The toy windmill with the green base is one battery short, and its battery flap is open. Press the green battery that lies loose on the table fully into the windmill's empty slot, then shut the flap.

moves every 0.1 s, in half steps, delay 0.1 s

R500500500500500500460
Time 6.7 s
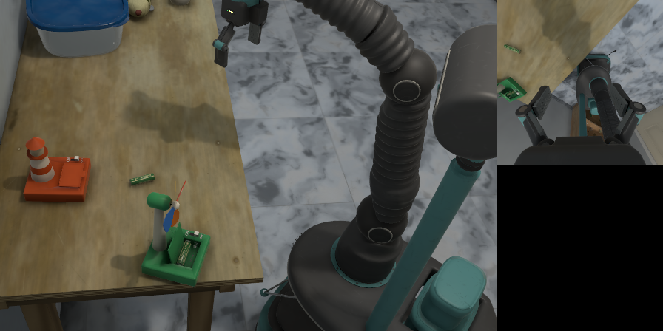C546 R508662482500600500560500580096e588654463

R490508492500494500460
R475520476500482500460
R458536459500470500500
R445550445500458500460
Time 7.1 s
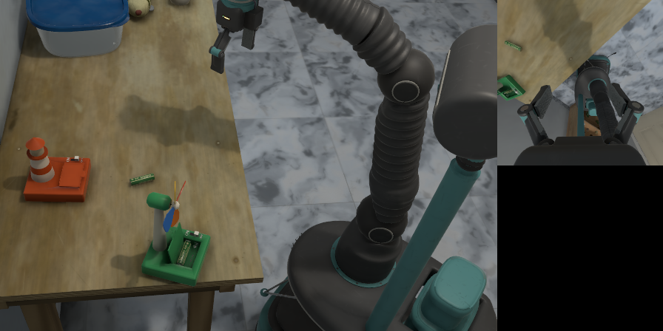C546 R504665479500600500553500585088e587654463

R437558436500452500460
R435560435498450500473
R435558435498448502500
R433560435500448502500
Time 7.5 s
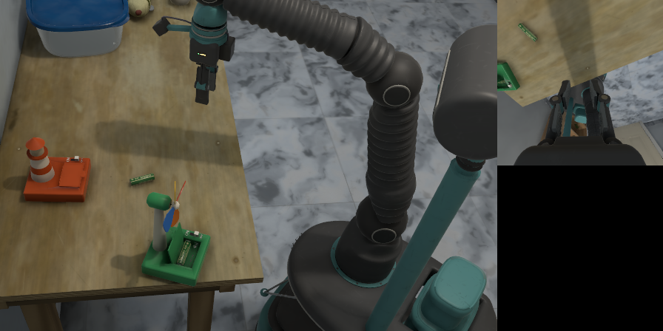C546 R491677466500600500521500598034e581655461

R435558435500448500500
R435558435498448500500
R435556435498450500500
R435556435498452502500
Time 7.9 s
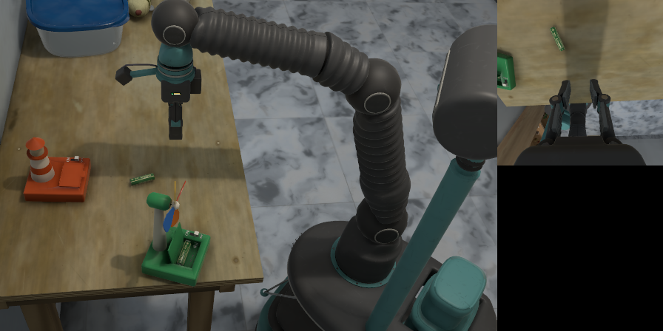C546 R479687454500600500488500599034e571657458

R443552446500458500500
R458542459500468500500
R475526476498480500500
R492510491498492502500
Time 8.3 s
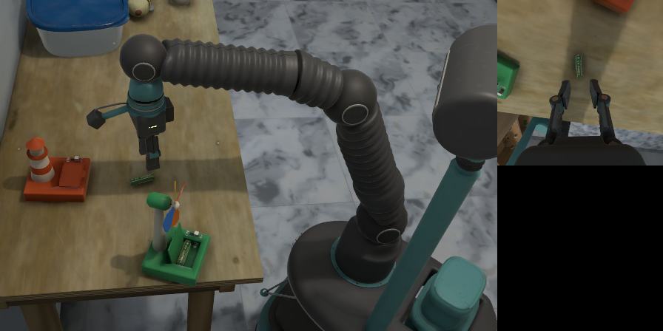C546 R468698442501600501459500591034e560662454

R500502500
hold
hold
R487512494
R473528489500502500500
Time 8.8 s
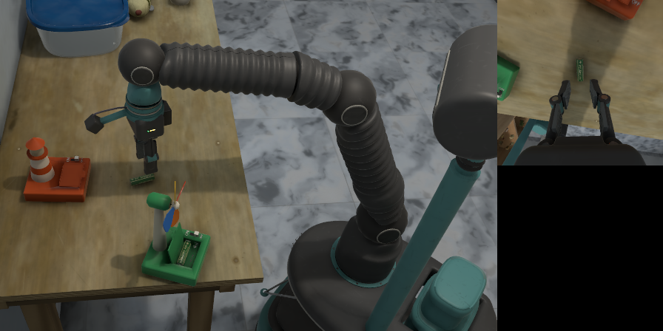C546 R466700441500600500456500590034e560662454

R466540484
R469542485500502500500
R478538490500502500500
R487530496
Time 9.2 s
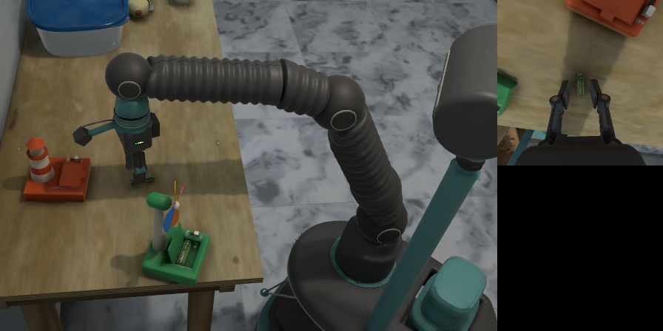C546 R460707439500600500457500590034e555665453

R496516499
R498510500
hold
hold
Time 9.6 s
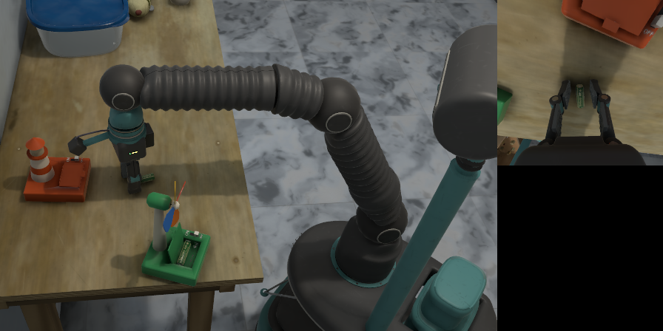C546 R459711438500600500457500590034e553666452

hold
R502500500500500500466
hold
R500500500
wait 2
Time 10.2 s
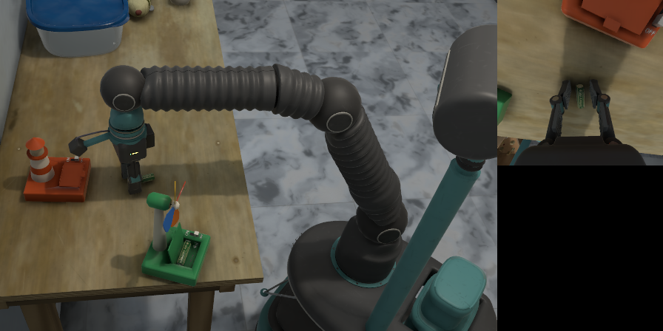C546 R459711438500600500457500590028e553665452

hold
hold
hold
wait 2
R511482496496492509500
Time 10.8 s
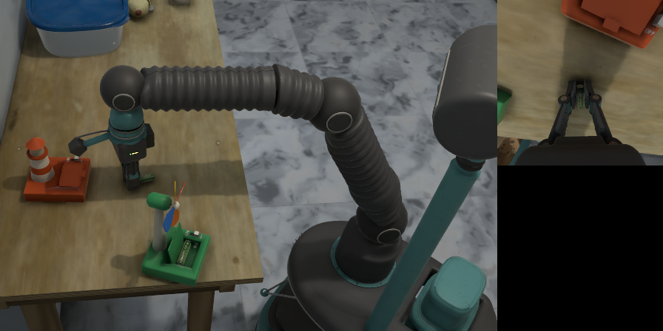C546 R459711438500600500457500590013e553666452

R524466489491480518500
R551454478490472524500
R571462466491468526500
R588464457493468526500
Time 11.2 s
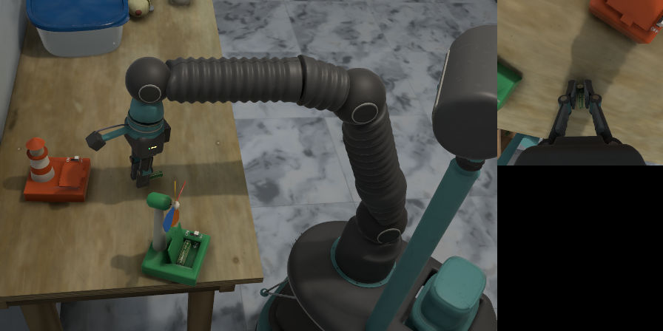C546 R464706436490599495447499585013e564660454

R591470452494468523500
R589472445495468519500
R584474437497468519500
R574478429499468518500
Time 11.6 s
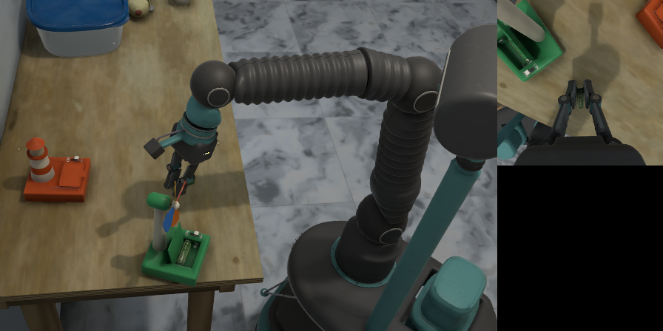C546 R484699424474595486428490568013e590653456

R566480420501468518500
R550482409503468516500
R532486400505468513500
R509496397506468509500
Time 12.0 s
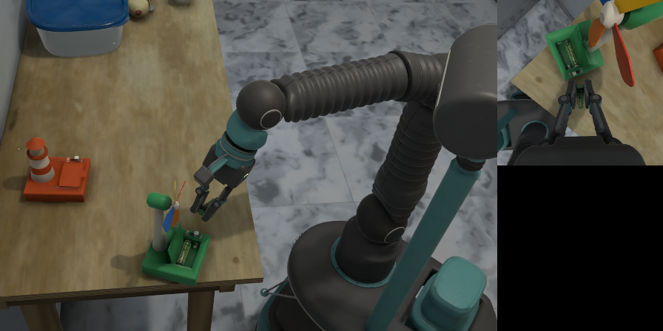C546 R497695407465592481416479550013e603652460

R491504400507470505500
R477514423508474500500
R474516450507480497500
R483510477506488497500
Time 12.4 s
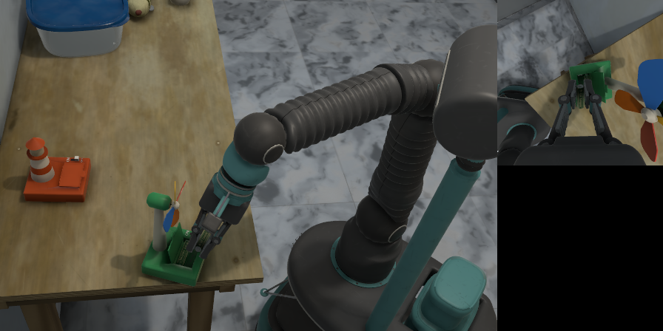C546 R496696389466592479409474533013e595653454

R495504493502496498500
hold
hold
hold
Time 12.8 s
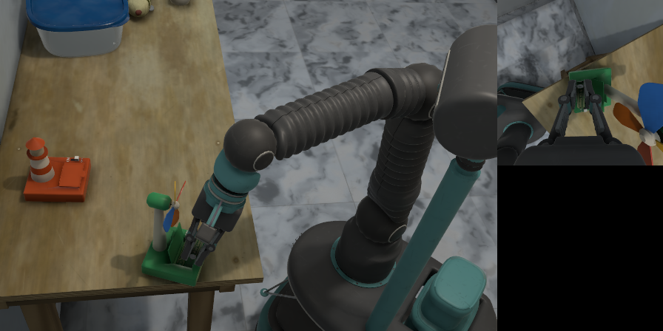C546 R494697386469593479407475527013e592653452

R497500505487500505500
R494502509473500509500
R492506514467500510500
R494512513467502510500
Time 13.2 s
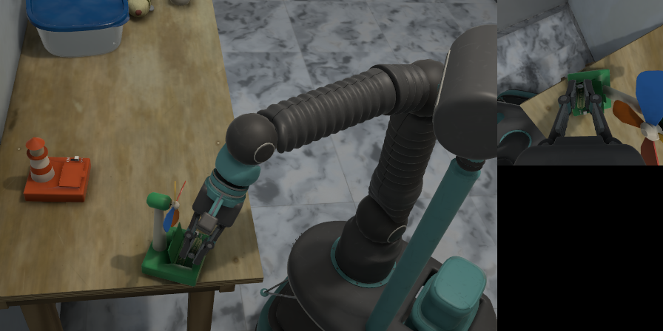C546 R493698387467590471408475530013e595653454

R496514513473502509500
R500516510481502508500
R499516506491500504500
R501512504
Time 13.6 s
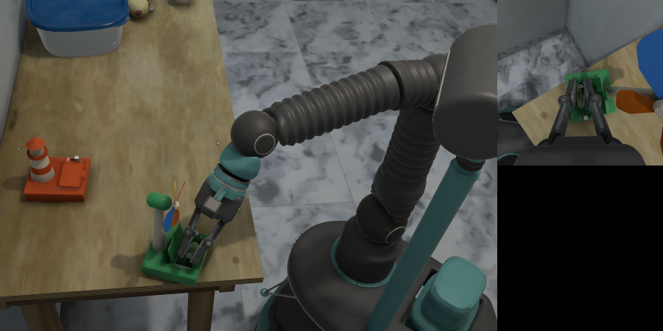C546 R492701390461580454410476536013e601652459

R500510502
R500508502500500500510
R500504500500500500508
hold
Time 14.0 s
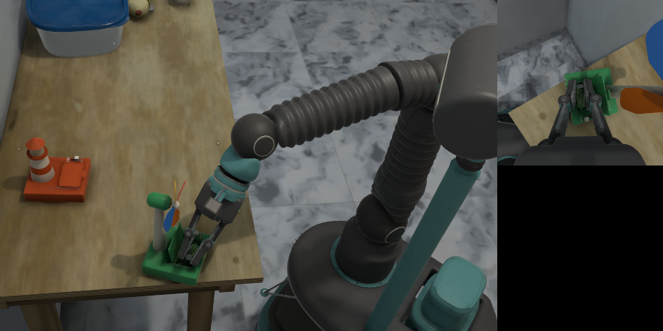C546 R492703390460579454410476536013e602652459

hold
R500498500
R498488502
R498480502
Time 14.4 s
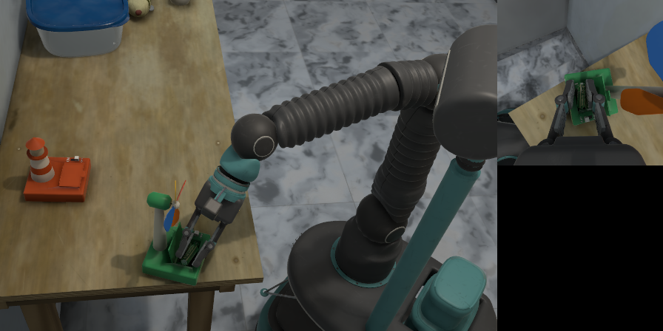C546 R492703390460579454410476536021e602652459

hold
R500494500
hold
hold
hold
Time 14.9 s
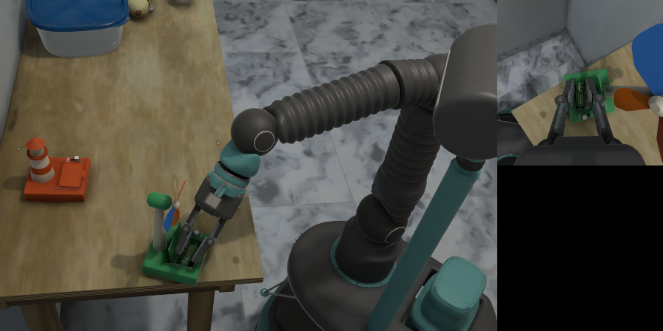C546 R492700390460579454410476536021e602652459

R500500500500500500479
hold
hold
hold
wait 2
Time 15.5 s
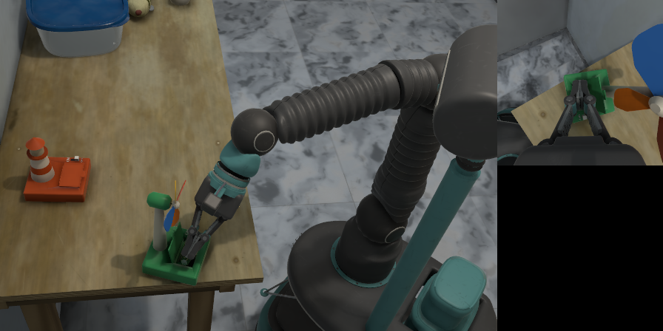C546 R492700390460579454410476536000e602652459

R493500497
R480498493
R476502492
R487508496
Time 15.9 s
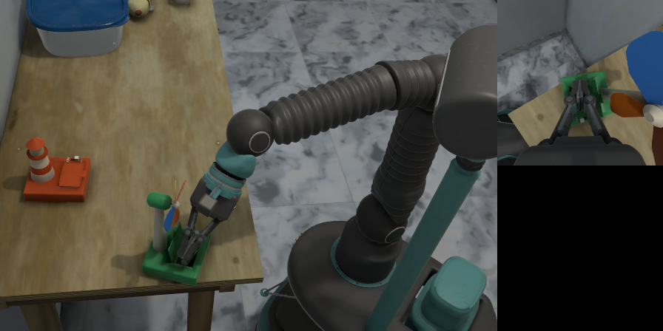C546 R489700389461579454410476535000e600652458

R498512500
R505512503
R505512503
R507514503
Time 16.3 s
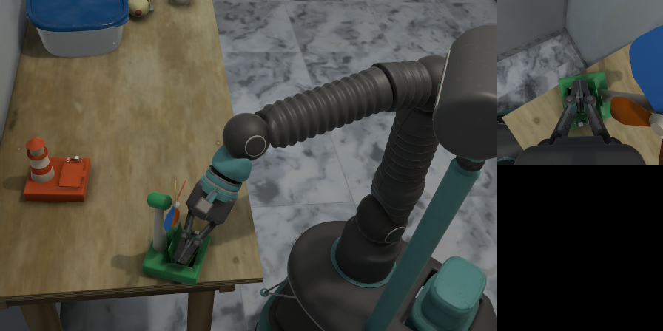C546 R489702389460579454410476535000e599652458

R507520505
R507524505
R503526504
R503526506
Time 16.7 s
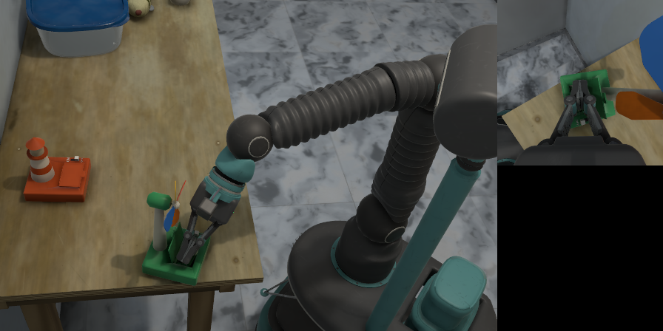C546 R490703390460579453410475536000e600652458

R501530506
hold
hold
R500498500
R501480504502500498500
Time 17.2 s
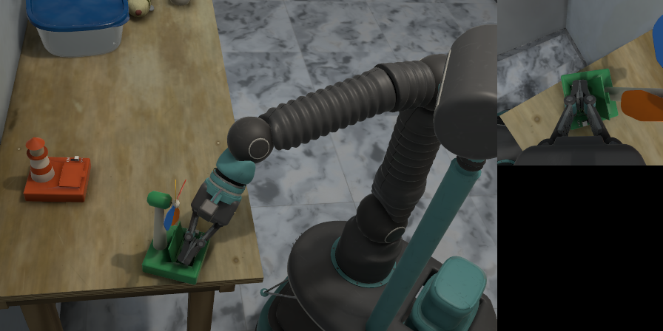C546 R490705391460578453410475536000e601652459

R507460529496500499500
R515452558490500500500
R512464573486498501500
R502482575486498499500
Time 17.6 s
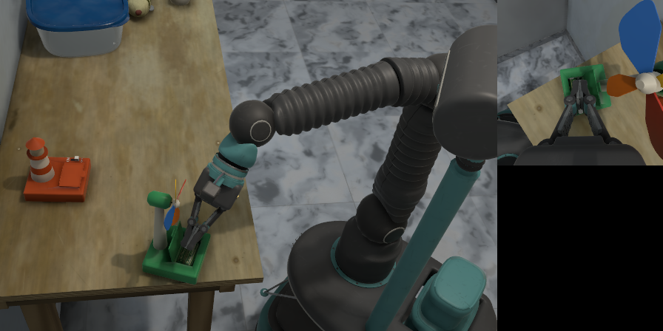C546 R492699397461577450410477537000e605652460

R482496568486498499500
R468500555486500501500
R457506532492500500500
R461504509
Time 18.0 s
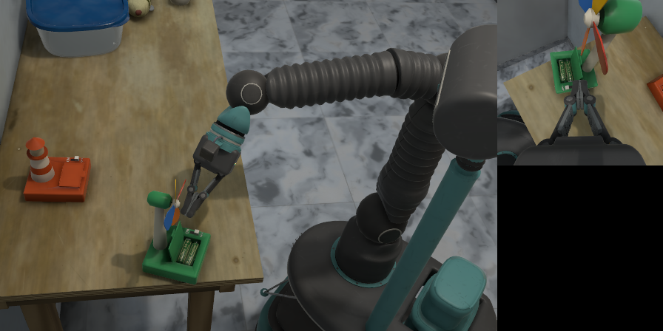C546 R490696409461572443409481537000e606652460

R469508487500500500500
R485512474
R497510474
R508506480
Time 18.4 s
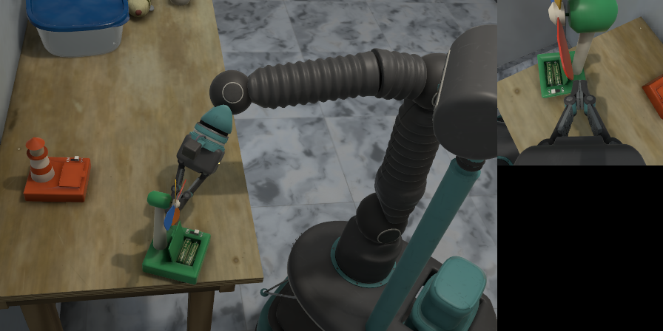C546 R482698409462571441409482538000e600652459

R522502486
R532500488
R534500484
R530504478
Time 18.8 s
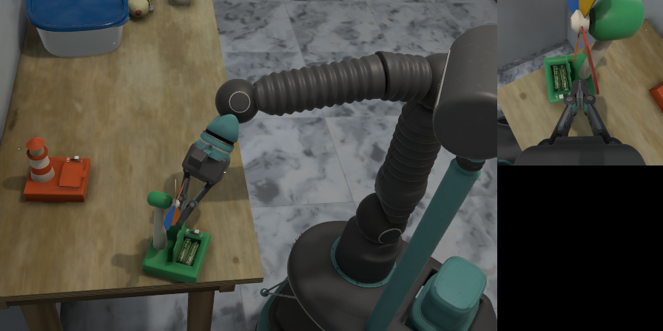C546 R485699406461571441409482538000e603652460

R525508473
R519510472
R512514477
R509514484
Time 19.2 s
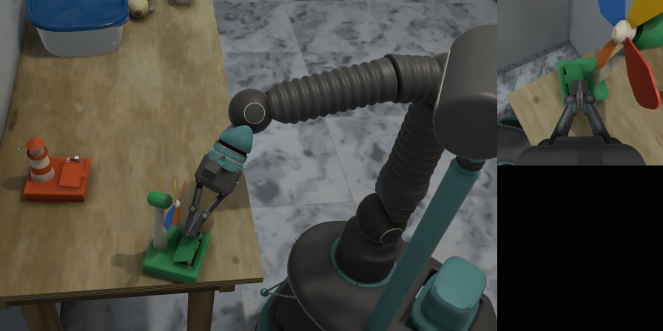C546 R491700401461571441409482538000e607652461

R504516491
R501516494
R500516498
R500520498
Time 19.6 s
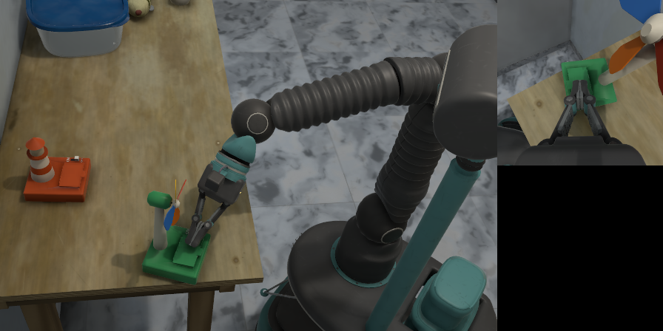C546 R493703398461571441409482538000e607652461

R500522498
R500526498
hold
hold
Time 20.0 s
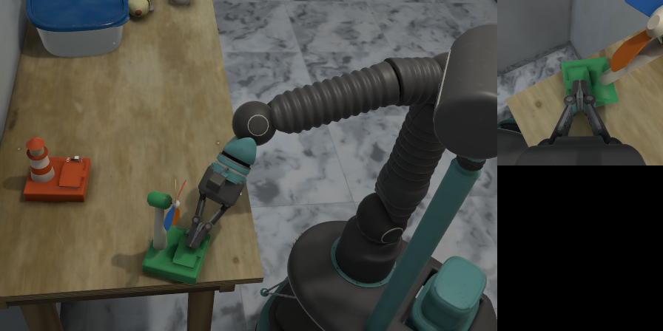C546 R493704398460570440409481538000e607652461

R500504500
R504484499505500495500
R520464496515500495500
R539446493526500495540
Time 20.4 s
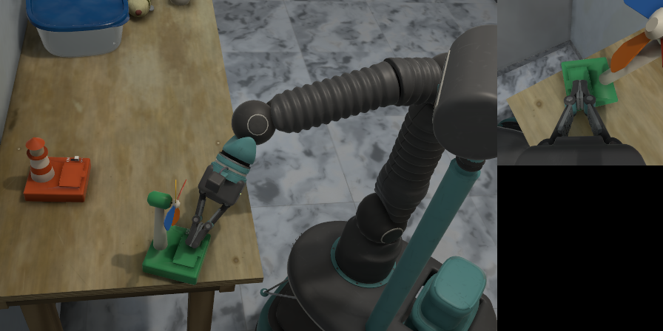C546 R493704398461571441409482538000e607653461

R561444489534500496540
R573450486538502495540
R567460487538502495540
R551472492535502493540
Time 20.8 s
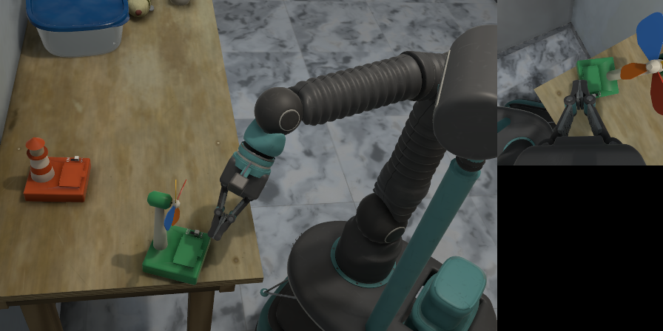C546 R502694396464582456409478534000e611653464

R528486497524502496540
R510496498510500498540
R500502500502500498540
R500502500500500498540
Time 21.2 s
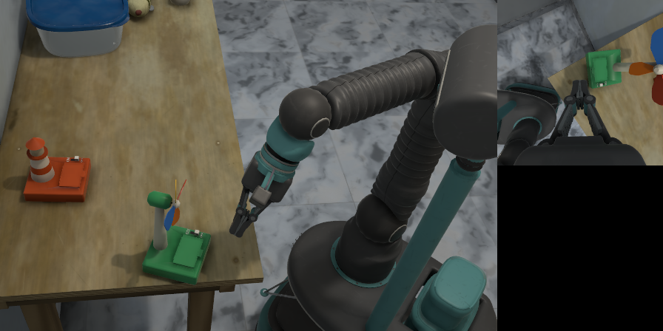C546 R511688395465590474409473531000e610653464

R500500500500500500540
R500500500500500500540
R500500500500500500540
R500500500500500500539
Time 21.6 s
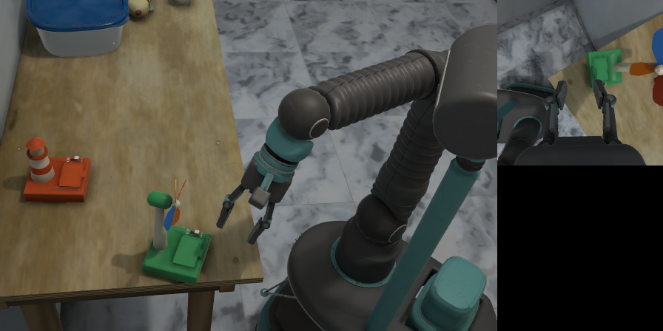C546 R511689395466590474408474531057e610653464

hold
hold
hold
hold
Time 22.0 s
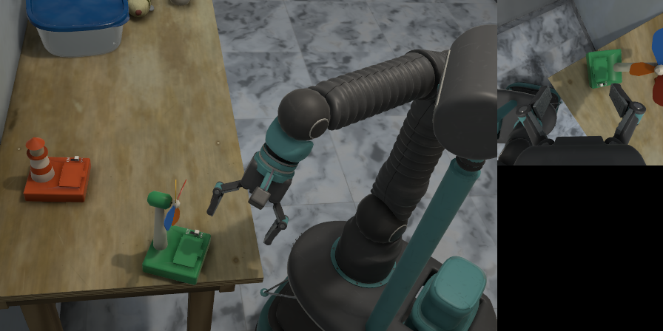C546 R511689395466590475408474531096e610653464

hold
hold
hold
hold
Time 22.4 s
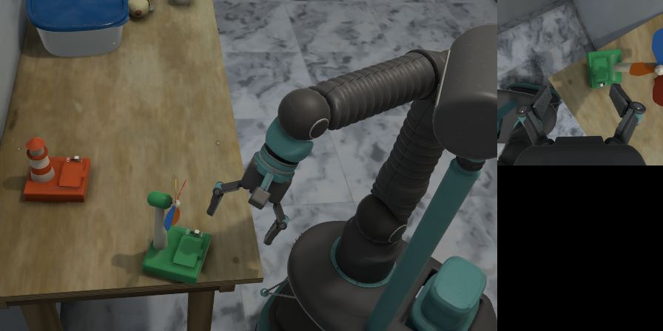C546 R511689395466590475408474531096e610653464

hold
hold
hold
hold
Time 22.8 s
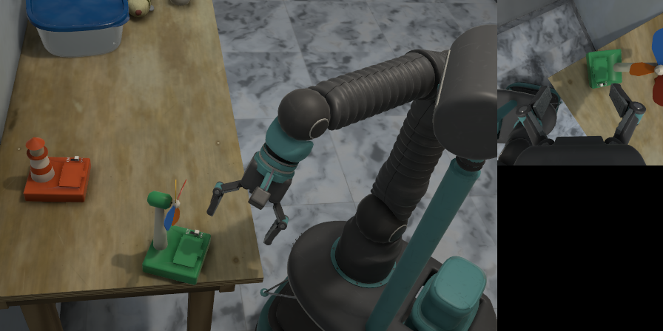C546 R511689395466590475408474531096e610653464

done
